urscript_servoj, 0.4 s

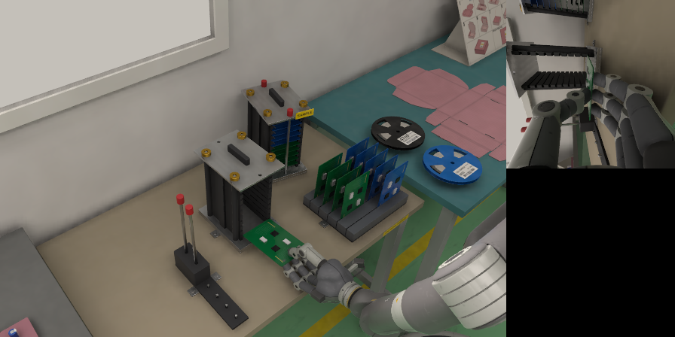R joints -94 78 -25 120 -122 66 2, 481 308 817, 98 0 -20, -20 -1 -98, 0, tips 0 -10 175, 30 9 177, 0 9 177, -30 9 177. Torso joints 794. Base. Camera -55 920 1826, 57 -49 -66, -64 -77 1
servoj([-1.6323, 1.3585, -0.4342, 2.0881, -2.1221, 1.1555, 0.0362])
rq_move(255)
set_thumb([0.000, -0.010, 0.175])
set_index([0.030, 0.009, 0.177])
set_middle([0.000, 0.009, 0.177])
set_ring([-0.030, 0.009, 0.177])
set_torso([0.794])
set_base([0.000, 0.000, 0.0000])

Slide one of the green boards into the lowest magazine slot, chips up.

servoj([-1.6249, 1.3603, -0.4417, 2.0844, -2.1320, 1.1515, 0.0401])
set_thumb([0.000, 0.010, 0.164])
set_index([0.030, -0.003, 0.172])
set_middle([0.000, -0.001, 0.173])
set_ring([-0.030, -0.001, 0.172])
set_base([0.000, 0.000, -0.0002])
